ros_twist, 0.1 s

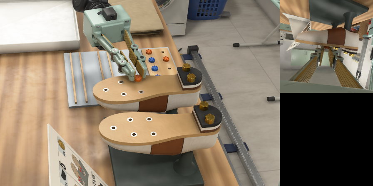R 617 -145 1048, -25 96 -12, -97 -25 0, 19. Base. Camera 818 810 1737, -17 -77 -62, -98 18 5

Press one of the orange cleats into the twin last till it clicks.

twist: {linear: {x: 0.000, y: 0.000, z: -0.024}, angular: {x: 0.00, y: 0.00, z: 0.00}}
gripper: {position: 0.010}
cmd_vel: {linear: {x: 0.000, y: 0.000}, angular: {z: 0.00}}
